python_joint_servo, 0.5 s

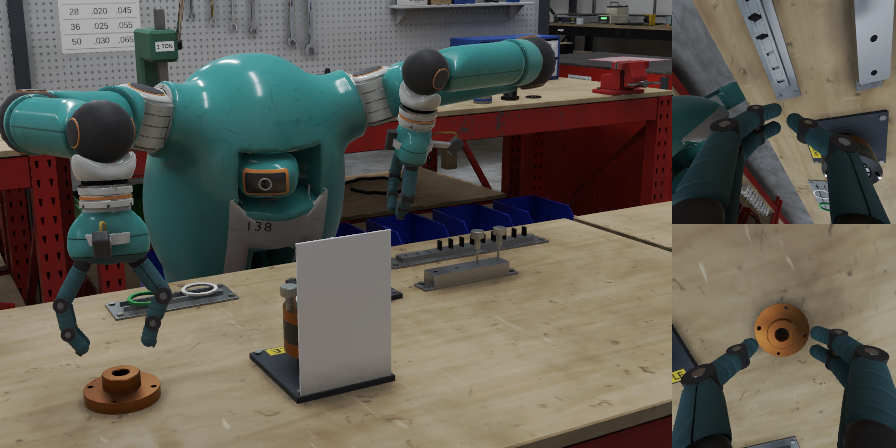R joints 105 71 -73 58 -89 87 -63, 650 -428 937, 14 -5 -99, -26 -96 1, 58, tips 0 -38 145, 12 37 146, -12 37 146. L joints 118 62 -76 112 -60 93 53, 387 111 968, -28 -2 -96, 89 -39 -25, 5, tips 0 12 145, 12 -11 147, -12 -11 147. Torso joints 405. Base. Camera 1627 -632 1320, -86 43 -26, 45 89 -2
right.servo_j([1.833, 1.233, -1.268, 1.012, -1.546, 1.511, -1.104])
right.gripper.move(0.058)
right.move_thumb(0.000, -0.038, 0.145)
right.move_index(0.012, 0.037, 0.146)
right.move_middle(-0.012, 0.037, 0.146)
left.servo_j([2.052, 1.088, -1.318, 1.947, -1.049, 1.616, 0.922])
left.gripper.move(0.005)
left.move_thumb(0.000, 0.012, 0.145)
left.move_index(0.012, -0.011, 0.147)
left.move_middle(-0.012, -0.011, 0.147)
torso.move(0.405)
base.move(0.000, 0.000, 0.000)

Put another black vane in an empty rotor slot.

right.servo_j([1.833, 1.232, -1.268, 1.009, -1.546, 1.511, -1.106])
right.move_index(0.012, 0.036, 0.147)
left.servo_j([1.886, 1.283, -1.306, 2.134, -1.181, 1.651, 0.487])
left.move_index(0.012, -0.011, 0.146)
